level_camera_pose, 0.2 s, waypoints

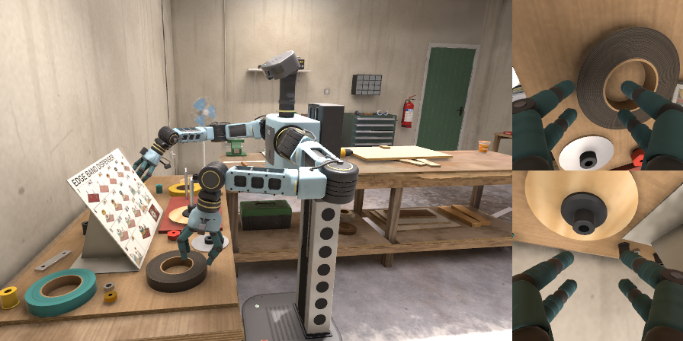R -497 369 1236, -56 75 -35, 52 -1 -86, 50, tips 19 -33 131, 19 33 131, -19 33 131, -19 -33 131. L -147 428 730, -21 98 0, -98 -21 -2, 49, tips 19 33 131, 19 -32 131, -19 -32 131, -19 32 131. Base. Camera 1322, 0 26 97, 100 -2 0
R376592559444575465552499414050t500500500i500500500m500500500r500500500 L463607433479598500402479498049t500500500i500500500m500500500r500500500 B500500500

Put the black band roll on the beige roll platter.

R370595559443574466551500414050r500500501
